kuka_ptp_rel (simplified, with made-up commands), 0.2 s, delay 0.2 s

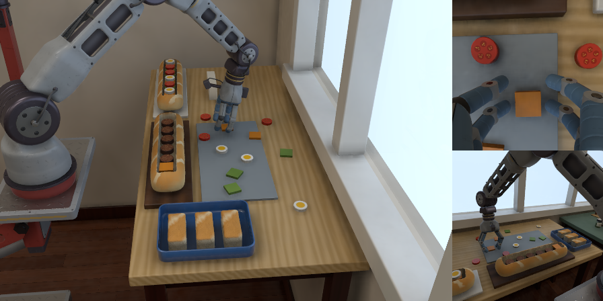R joints -30 47 89 9 57 -65, 761 312 30, -24 1 -97, 1 100 0, 46, tips 18 -31 147, 18 31 147, -18 31 146, -18 -31 146. Torso joints 427. Base. Camera 651 -1032 779, 8 84 -54, 100 -9 0

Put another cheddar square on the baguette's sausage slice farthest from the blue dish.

PTP_REL {A1 0.00, A2 -0.23, A3 0.07, A4 -0.01, A5 0.15, A6 0.03}
GRIP(43.6)
SET_thumb({thumb_x 0.0, thumb_y 1.6, thumb_z 0.0})
SET_index({index_x 0.0, index_y -2.2, index_z 0.0})
SET_middle({middle_x 0.0, middle_y -1.2, middle_z 0.9})
SET_ring({ring_x 0.0, ring_y 1.1, ring_z 0.9})
